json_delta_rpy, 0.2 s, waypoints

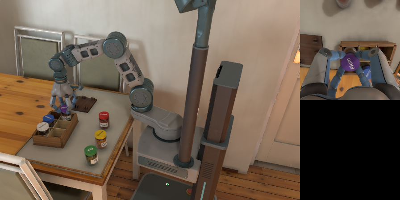R 599 74 123, 0 0 -100, 53 85 0, 47, tips 0 -32 157, 33 0 157, 0 34 157, -33 0 157. Base. Camera -196 1016 951, 28 -79 -55, -93 -36 4

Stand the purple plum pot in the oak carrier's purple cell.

{"arm": {"position": {"x": -0.5, "y": 0.3, "z": -18.3}, "rotation": {"roll": 0.0, "pitch": -0.1, "yaw": 0.0}, "grip": 0.20, "thumb": {"thumb_x": 0.0, "thumb_y": 26.0, "thumb_z": -12.1}, "index": {"index_x": -39.0, "index_y": 1.0, "index_z": -23.0}, "middle": {"middle_x": 0.0, "middle_y": -40.9, "middle_z": -23.5}, "ring": {"ring_x": 39.0, "ring_y": 1.0, "ring_z": -22.0}}}
